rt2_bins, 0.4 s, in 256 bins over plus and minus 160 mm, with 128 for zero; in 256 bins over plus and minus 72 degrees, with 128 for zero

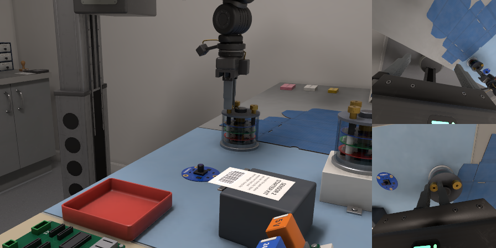R 461 -354 938, 0 0 -100, 18 98 0, 19. L 626 91 1248, 0 0 -100, 0 -100 0, 110. Base. Camera 515 -1281 1130, -17 95 -26, 98 18 1

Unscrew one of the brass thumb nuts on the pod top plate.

0 128 128 124 128 129 147 235 128 128 128 128 128 128 0 128 128 128
